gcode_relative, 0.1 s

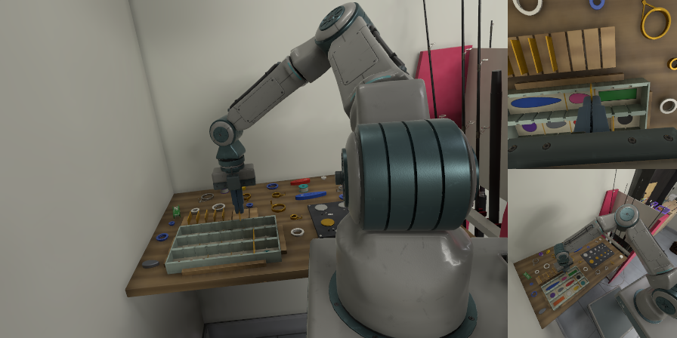R 375 -431 71, 0 0 -100, -98 -18 0, 1. Base. Camera 141 342 485, 21 -91 -35, -98 -18 -12

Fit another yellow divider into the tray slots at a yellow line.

G91 G1 X-3.2 Y4.4 Z-1.4 A0.0 B0.0 C0.0 S0.0
